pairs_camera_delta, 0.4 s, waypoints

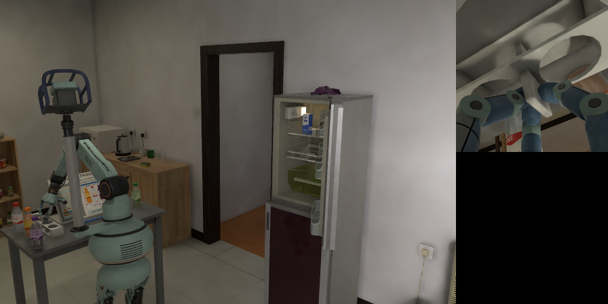R -1135 399 2352, -28 95 -11, -15 -16 -98, 3, tips 0 -7 146, 13 7 147, -6 3 146. Base. Camera 1761, 0 -98 -21

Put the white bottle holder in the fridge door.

position x=+0 y=-20 z=-4 grip=-1 thumb thumb_x=+0 thumb_y=+13 thumb_z=-8 index index_x=-20 index_y=-11 index_z=-13 middle middle_x=+19 middle_y=-10 middle_z=-14 | base forward=+0 left=+0 turn_left=+0.0
